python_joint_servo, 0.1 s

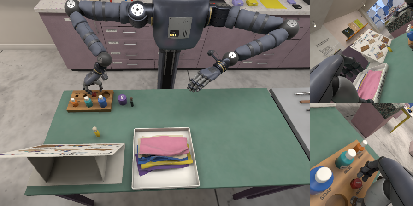R joints 54 98 -85 131 40 -81 123, 317 -494 71, -1 3 -100, 24 -97 -3, 42, tips 15 18 124, 24 75 125, 7 75 125, -10 41 66, -21 39 60. L joints 97 61 -116 135 3 -15 78, 430 52 205, 30 -46 -84, -41 73 -54, 65, tips 15 -7 124, 21 -87 126, 4 -87 125, -12 -88 121, -27 -89 109. Torso joints 743. Base. Camera 978 -198 826, -59 6 -80, 6 100 3
right.servo_j([0.936, 1.712, -1.481, 2.291, 0.695, -1.420, 2.155])
right.gripper.move(0.042)
right.move_thumb(0.015, 0.018, 0.124)
right.move_index(0.024, 0.075, 0.125)
right.move_middle(0.007, 0.075, 0.125)
right.move_ring(-0.010, 0.041, 0.066)
right.move_little(-0.021, 0.039, 0.060)
left.servo_j([1.688, 1.067, -2.030, 2.351, 0.054, -0.268, 1.359])
left.gripper.move(0.065)
left.move_thumb(0.015, -0.007, 0.124)
left.move_index(0.021, -0.087, 0.126)
left.move_middle(0.004, -0.087, 0.125)
left.move_ring(-0.012, -0.088, 0.121)
left.move_little(-0.027, -0.089, 0.109)
torso.move(0.743)
base.move(0.000, 0.000, 0.000)

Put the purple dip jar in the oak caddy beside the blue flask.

right.servo_j([0.929, 1.630, -1.468, 2.361, 0.670, -1.558, 2.243])
right.gripper.move(0.053)
right.move_thumb(0.015, 0.012, 0.124)
right.move_index(0.024, 0.081, 0.125)
right.move_middle(0.007, 0.081, 0.125)
right.move_ring(-0.010, 0.041, 0.065)
right.move_little(-0.021, 0.039, 0.059)
left.move_little(-0.027, -0.090, 0.109)
